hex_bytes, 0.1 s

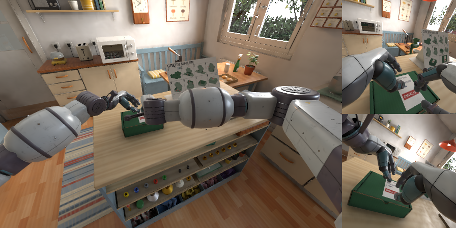R -126 433 562, -16 91 38, -16 -41 90, 18, tips 21 39 153, 30 77 155, 6 77 154. L -193 435 627, 63 74 24, 21 14 -97, 34, tips 21 -31 154, 30 -85 155, 5 -87 155. Base. Head -19 38. Camera 550, 0 61 79, 100 0 0

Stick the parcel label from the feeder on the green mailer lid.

8028118298817E977DD8D8008008008008008008008008007878147A785F81D7D1B4E800800800800800800800800800800800800800800
